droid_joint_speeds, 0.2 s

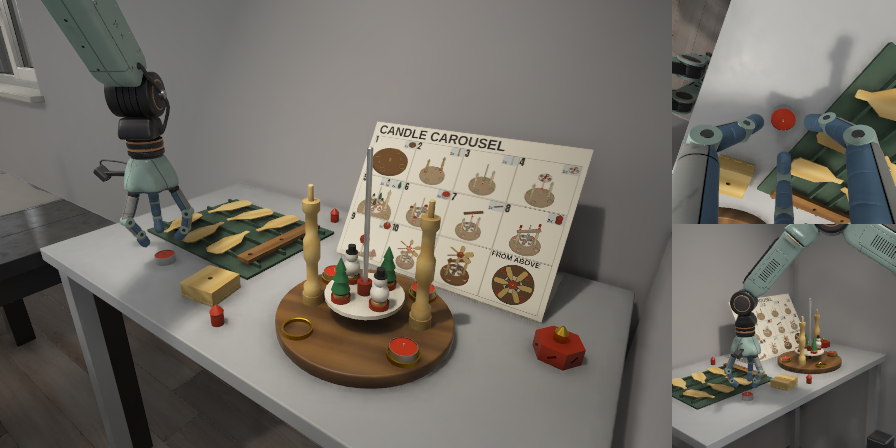R joints -28 44 90 -6 40 33, 472 267 61, 0 0 -100, 100 -1 0, 52, tips 0 -34 147, 30 17 147, -29 17 147. Torso joints 279. Base. Camera 46 -404 399, 77 50 -40, 55 -84 1

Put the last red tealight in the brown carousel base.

[0.03, 0.14, -0.04, 0.06, -0.09, -0.07, 0.63, 0.000, 0.000, 0.000, 0.000, 0.000, 0.000, 0.000, 0.000, 0.000, 0.000, 0.000, 0.000, 0.00]
